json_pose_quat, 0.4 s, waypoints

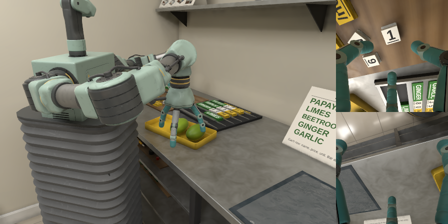R 440 -110 188, 0 0 -100, 0 100 0, 142, tips 0 -82 147, 71 41 147, -71 41 147. L 250 704 96, 0 0 -100, 41 91 0, 68, tips 0 42 147, 36 -21 147, -36 -21 146. Base. Camera 588 -797 523, -24 90 -36, 97 26 0
{"right": {"position": [0.440, -0.110, 0.188], "rotation": [0.001, -0.001, -1.000, 0.000], "gripper": 0.142, "thumb": [0.000, -0.082, 0.147], "index": [0.071, 0.041, 0.147], "middle": [-0.071, 0.041, 0.147]}, "left": {"position": [0.250, 0.704, 0.096], "rotation": [0.002, 0.211, 0.977, 0.000], "gripper": 0.068, "thumb": [0.000, 0.042, 0.147], "index": [0.036, -0.021, 0.147], "middle": [-0.036, -0.021, 0.146]}, "base": [0.000, 0.000, 0.000]}

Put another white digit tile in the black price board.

{"left": {"position": [0.244, 0.712, 0.085], "rotation": [0.001, 0.278, 0.961, -0.001], "gripper": 0.059, "thumb": [0.000, 0.036, 0.147], "index": [0.032, -0.019, 0.147], "middle": [-0.032, -0.019, 0.146]}, "base": [0.000, 0.000, -0.001]}
